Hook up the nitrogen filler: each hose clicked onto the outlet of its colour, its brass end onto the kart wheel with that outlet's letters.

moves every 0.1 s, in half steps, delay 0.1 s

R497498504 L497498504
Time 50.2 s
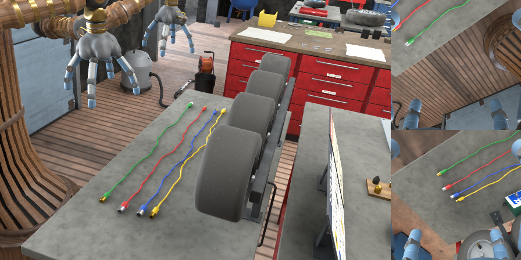C528 R435612517505600504600496494195t500390679i609500679m500609679r391500679e346567461 L479612652500600500485500401195t500610679i610500679m500390679r390500679e404587596

R498494502 L497494504
R498482502e506488501 L498484502e502486502
R497468504e506472501 L498470502e502472500
R497456504e506462501 L497456504e504462503
R497446504e506460501 L497448504e505456505
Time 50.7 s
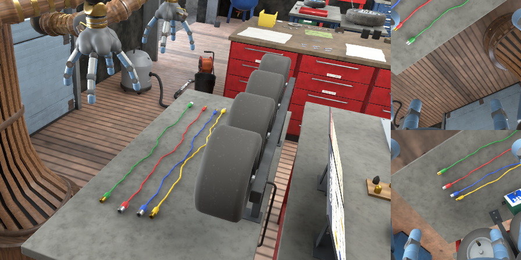C528 R435606517504600504600496494195t500390679i609500679m500609679r391500679e346561461 L479606652500600500485500401195t500610679i610500679m500390679r390500679e404581597

R498450502e506460501 L499452504e504458503
R498456502e506460501 L499456504e504460503
R500460502e506462501 L498460502e502462502
R499460504e506464501 L498460502e502462502
R497460504e506466499 L497462504e502464502
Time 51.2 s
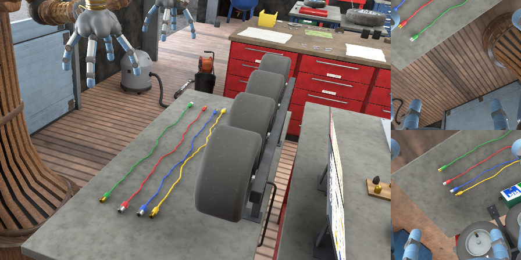C528 R435594517504600504600496494195t500390679i609500679m500609679r391500679e346550462 L479594652500600500485500401195t500610679i610500679m500390679r390500679e404569597

R497458504e506464499 L497460504e504464501
R497456504e506462499 L497458504e504460501
R497458504e504460499 L497458504e502460500
R498464502e504464499 L498464502e502464500
R498478502e504476499 L498478502e502476500
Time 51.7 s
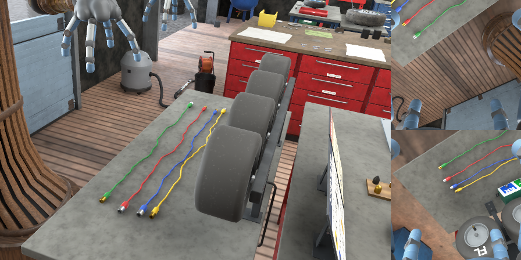C528 R435584517505600504600496494195t500390679i609500679m500609679r391500679e346541461 L479584652500600500485500401195t500610679i610500679m500390679r390500679e404560597

hold
hold
hold
R497494504
hold
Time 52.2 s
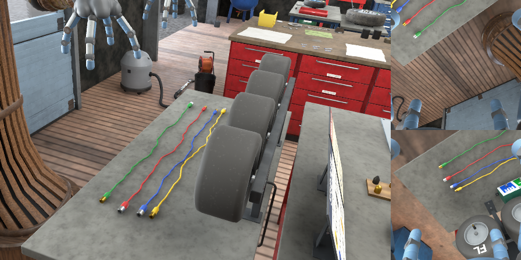C528 R435583517504600504600496494195t500390679i609500679m500609679r391500679e346537461 L479582652500600500485500401195t500610679i610500679m500390679r390500679e404557596

R496502499t500504500i496500500m500496500r504500500 L497504508499502496500t500496500i495500500m500505500r505500500
R494518487t500510500i490500500m500490500r510500500 L499520518499504486500t500490500i490500500m500510500r510500500e482494487
R490532474497500495500t500512500i488500500m500489500r511500500 L501538529500506476500t500488500i488500500m500512500r512500500e466486476
R486538465491500484500t500510500i489500500m500489500r511500500 L500550536501510470500t500490500i489500500m500511500r511500500e458482472
R484542465484502475500t500506500i489500500m500489500r511500500 L501558543502512466500t500493500i489500500m500511500r511500500e463504471
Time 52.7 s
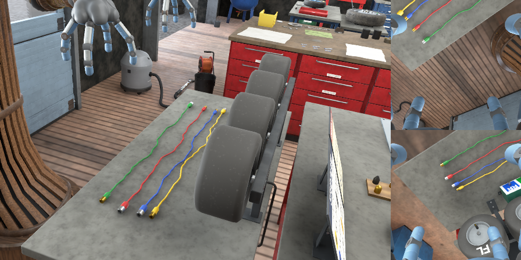C528 R434589511509600501599491495175t500403679i597500679m500597679r403500679e340541458 L481590657515599499480502402174t500597679i597500679m500403679r403500679e397554592

R484542467481502470500t500505500i489500500m500489500r511500500 L500562547502512464500t500495500i489500500m500511500r511500500e478530478
R488544467479502470500t500505500i489500500m500489500r511500500 L503564549504514466500t500495500i489500500m500511500r511500500e485548479
R488546465479502470500t500507500i489500500m500489500r511500500 L505566550508514467500t500494500i489500500m500511500r511500500e493560484
R486546463479502470500t500508500i489500500m500489500r511500500 L507568550510514467500t500492500i489500500m500511500r511500500e502582490
R485548461479502470500t500508500i489500500m500489500r511500500 L505572552510516467500t500492500i489500500m500511500r511500500
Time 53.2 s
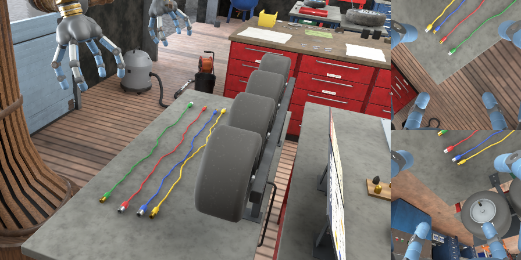C528 R432601501534593484594465497151t500411679i582500679m500582679r418500679e325547454 L483606668542591498470512405151t500589679i582500679m500418679r418500679e394562588

R483554456477502471500t500508500i489500500m500489500r511500500 L504576556513518470500t500491500i488500500m500511500r512500500
R482562452476504473500t500509500i489500500m500489500r511500500 L506582560517518473500t500491500i488500500m500512500r512500500
R481568446478504476500t500509500i488500500m500488500r512500500 L507586562518518479500t500491500i488500500m500512500r512500500
R482572440481504482500t500509500i488500500m500488500r512500500e444564494 L509588563519518485500t500491500i488500500m500512500r512500500
R483576436485504491500t500509500i488500500m500488500r512500500e455554500 L510588561519518493500t500491500i488500500m500512500r512500500
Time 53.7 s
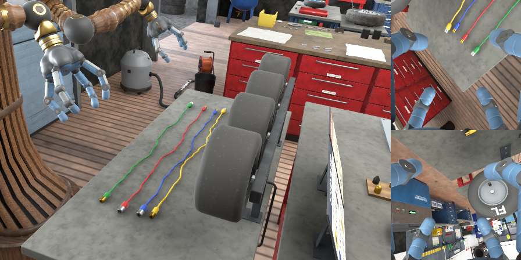C528 R428619485555575464582442505118t500426679i563500679m500564679r436500679e304564450 L486630685564577501459536416117t500573679i563500679m500437679r437500679e399591591

R483576436490506500500t500511500i487500500m500488500r513500500e467544500 L510586561520516502500t500489500i488500500m500512500r512500500e524580537
R485570438495506507500t500512500i487500500m500487500r513500500 L511586561521516510500t500488500i487500500m500513500r513500500e525572541
R485560445498504512500t500512500i487500500m500487500r513500500 L511586561522516516500t500488500i487500500m500513500r513500500e524568545
R488554453500504512500t500513500i487500500m500487500r513500500 L511584561521514520500t500487500i487500500m500513500r513500500e526562549
R491542462501504508500t500513500i487500500m500487500r513500500 L512580559518512524500t500487500i487500500m500513500r513500500e526554549
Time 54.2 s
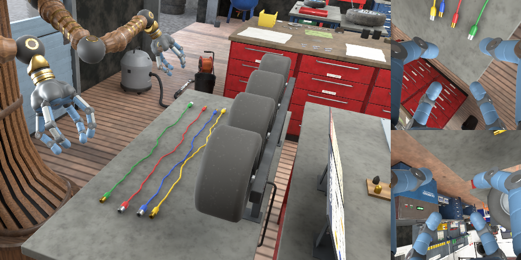C528 R424638468549576458585447504081t500444679i545500679m500545679r455500679e298572450 L490654702556583507442545432080t500555679i544500679m500456679r456500679e407611604

R490528474501502506500t500513499i494500499m500489499r507500499 L511574553514512525500t500487500i494500500m500506500r506500500e526546549
R494512489t500513499i493500499m500494499r507500499 L508562546512510522500t500487500i494500500m500506500r506500500e523534545
Rt500513500m500496500 L507550540511506520500t500487500i496500500m500504500
Rt500505498i490500497m500491497r510500497 L507540532507504519500t500494498i488500496m500512496r512500496
Rt500501500i499500500m500499500r501500500 L504528521503504515500t500498499i498500499m500502499r502500499
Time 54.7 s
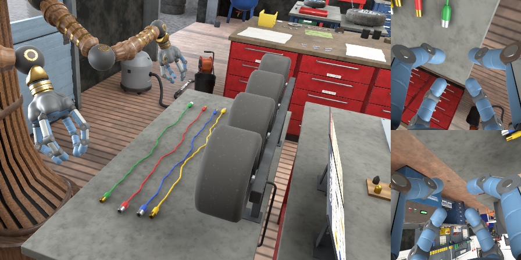C528 R423642465547578459586450503050t500464679i533500678m500533679r467500678e296573450 L492671713538592513428538442050t500536679i533500679m500467679r467500679e413620616

Rt500503501r500500501 L500512510t500498500
Rt500513496i486500494m500485494r514500494 L497502504
Rt500500501i501500501m500501501r499500501 Li502500501m500498501r498500501
Rt500499500
Rt500496502
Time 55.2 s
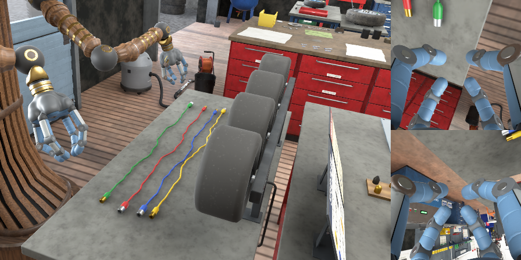C528 R423642465547578458586450503039t500468678i527500676m500527677r473500677e296573450 L492673714535593513426536443048t500534679i533500678m500466679r467500678e414621617

hold
R497494506
R497494506m500501500 L497498504
hold
hold
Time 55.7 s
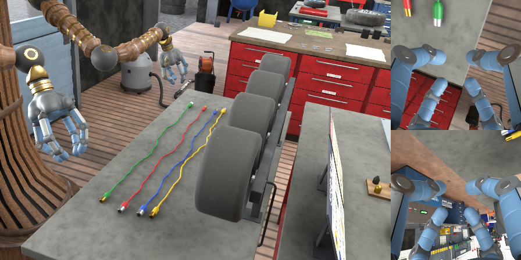C528 R423642465547578458586450503047t500467679i533500679m500534679r467500679e297573450 L492673715535593513426536443048t500534679i534500679m500466679r466500679e414621617

hold
B503501498
B510505494
B520509489
L503504505 B529512484
B537515481
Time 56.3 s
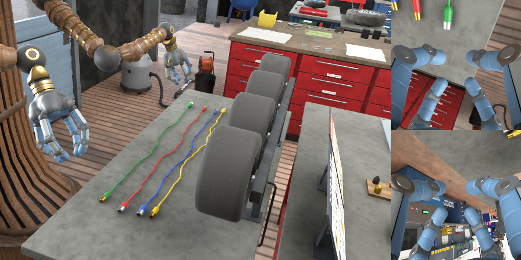C528 R426641463546578457586450501047t500467679i533500679m500534679r467500679e300573453 L503672711536593512425536445048t500534679i534500679m500466679r466500679e422621616

B542518478
B546519475
B547519474
B546519474
B543518476
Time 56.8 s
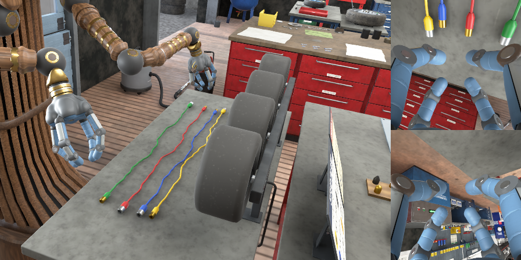C528 R437642459541578453586450493047t500467679i533500679m500534679r467500679e310573460 L537673698537593509420536453048t500534679i534500679m500466679r466500679e447621611

B539516478
B533514482
B525511486
B516507491
B507503496
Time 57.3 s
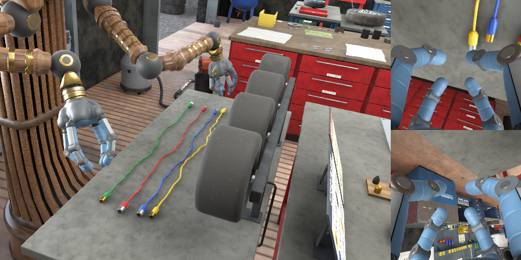C528 R444642455538578451586450487047t500467679i533500679m500534679r467500679e315573464 L558673688537593507417536458048t500534679i534500679m500466679r466500679e462621606

hold
hold
L500502502500500500500
L504504503
hold
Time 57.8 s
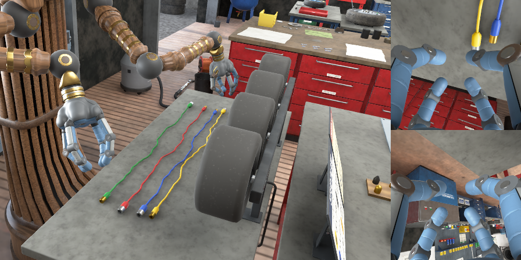C528 R443642454538578450585450487047t500467679i533500679m500534679r467500679e316573464 L558673687537593507417536458048t500534679i534500679m500466679r466500679e463621606

hold
hold
hold
hold
L498520502503500507500
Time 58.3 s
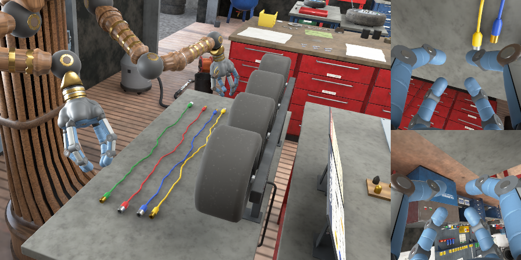C528 R444642455538578450585450487047t500467679i533500679m500534679r467500679e317573464 L558673687537593507417536458048t500534679i534500679m500466679r466500679e463621606

L496542501505498515500
L494556499508498524500
L494560499510498526500
L494562501509498528500e513512521
L495560503508496526500
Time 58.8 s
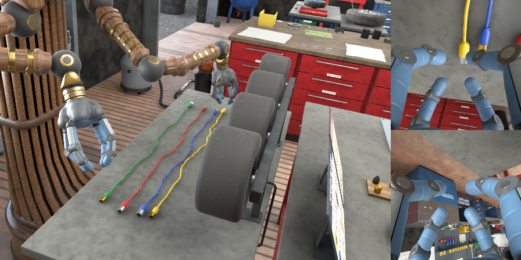C528 R444642454538578450585450487047t500467679i533500679m500534679r467500679e317573464 L556688687516598515411521459048t500534679i534500679m500466679r466500679e465625610

L499554506507498519500
L499548508504500511500
L499538508501500504500
L501528506
L501520504
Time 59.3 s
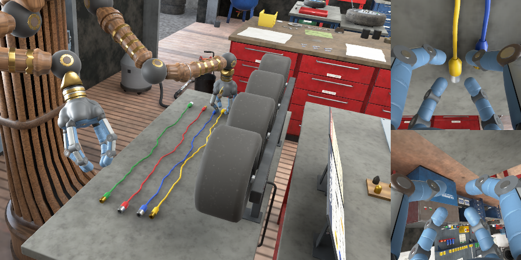C528 R444642455538578450585450487047t500467679i533500679m500534679r467500679e316573464 L556700688506598518410513458048t500534679i534500679m500466679r466500679e467630615

L499516504
L499510504
hold
hold
L499508504
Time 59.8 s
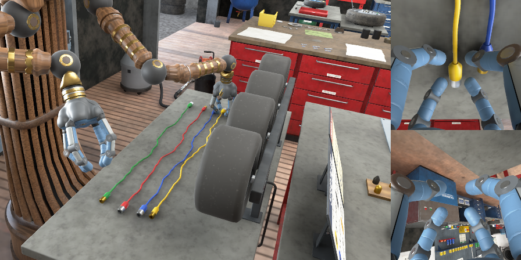C528 R444642454538578450585450487047t500467679i533500679m500534679r467500679e317573464 L556701688506598518410513458047t500533678i533500678m500466679r466500679e467630616

L499510504t500499501i498501501m500503500r503500500
Lt500498499i496501498m500505498r505500498
L499510504t500490496i485501493m500516493r516500493
Lt500484492i475500487m500525487r525500487
Lt500485493i476500488m500524487r524500487
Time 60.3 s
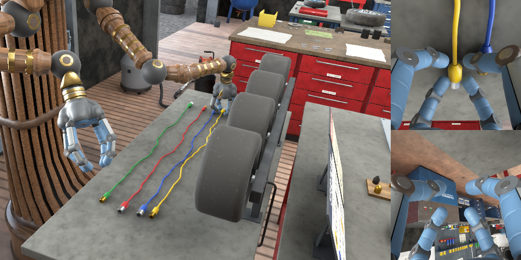C528 R444642454538578450585450487047t500467679i533500679m500534679r467500679e317573464 L556702688506598518410513458031t500525675i524500674m500475675r475500675e467631616

Li484500491m499518490r518498490
Li485500492m497516492
Lt500492496r517496491
Li485501492
hold
Lr517495490
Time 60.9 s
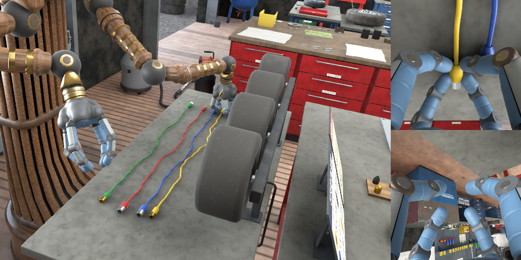C528 R444642454538578450585450487047t500467679i533500679m500534679r467500679e317573464 L556703688507598518410514458023t500522674i520500673m502479674r479503674e466631616

Li484501491
Lm496515491
hold
Li484502491r517494490
L500498502
L500484502e507486495
L498464502m495515491
L494442501497504495500
L492426501495508491500r517493490
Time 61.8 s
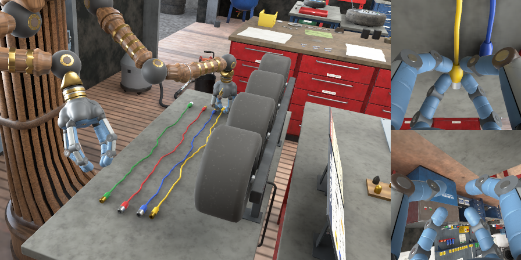C528 R444642455538578450586450487047t500467679i533500679m500534679r467500679e317573464 L556698688507598518410514459023t500522674i520500673m502479674r479503674e467628614

L487410502494514489500e498468477
L485402503492522486500e500462476
L484396501493526484500i484503491e500464478
L484398501493528482500m494515491e501468482
L482398501495530483500r517492490e503468484
